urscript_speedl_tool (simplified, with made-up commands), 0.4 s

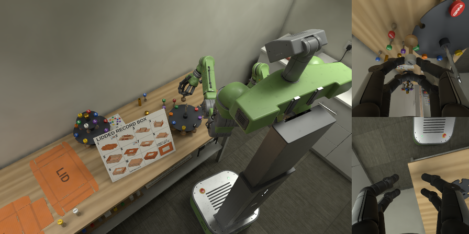R 538 1176 1088, 0 100 0, -90 0 -44, 46, tips 18 -31 146, 18 31 147, -18 31 147, -18 -31 147. L 85 1124 1074, -54 80 -24, 40 0 -92, 16, tips 18 16 146, 18 -16 146, -18 -5 142, -18 5 142. Base. Camera 1324, 3 79 61, 100 -4 0

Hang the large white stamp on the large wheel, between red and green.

right: speedl(in_tool([0.000, -0.002, 0.001, 0.00, 0.00, 0.00]), a=5)
right: rq_move(162)
right: set_thumb([0.000, 0.000, 0.000])
right: set_index([0.000, 0.000, 0.000])
right: set_middle([0.000, 0.000, 0.000])
right: set_ring([0.000, 0.000, 0.000])
left: speedl(in_tool([0.153, 0.006, 0.083, 0.02, -0.02, 0.03]), a=5)
left: rq_move(252)
left: set_thumb([0.000, 0.000, 0.000])
left: set_index([0.000, 0.000, 0.000])
left: set_middle([0.000, 0.000, 0.000])
left: set_ring([0.000, 0.000, 0.000])
set_base([0.000, 0.000, 0.000])
